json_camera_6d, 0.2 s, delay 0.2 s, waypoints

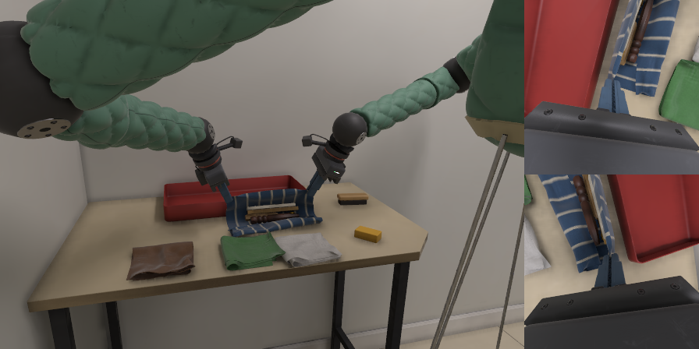R 140 47 1045, -42 79 46, -17 -56 81, 3. L -95 61 999, 30 75 59, 30 52 -80, 2. Base. Camera 417, 0 -96 -28
{"right": {"position": [0.140, 0.047, 1.045], "rotation": [-0.894, -0.262, -0.364, -0.166, -0.561, 0.811], "gripper": 0.003}, "left": {"position": [-0.095, 0.061, 0.999], "rotation": [0.905, -0.420, 0.065, 0.298, 0.518, -0.802], "gripper": 0.002}, "base": [0.000, 0.000, 0.000]}

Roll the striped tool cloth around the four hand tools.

{"right": {"position": [0.141, 0.046, 1.044], "rotation": [-0.894, -0.262, -0.364, -0.165, -0.561, 0.811], "gripper": 0.000}, "left": {"position": [-0.095, 0.061, 0.999], "rotation": [0.905, -0.420, 0.063, 0.298, 0.521, -0.800], "gripper": 0.000}, "base": [0.000, 0.000, 0.000]}
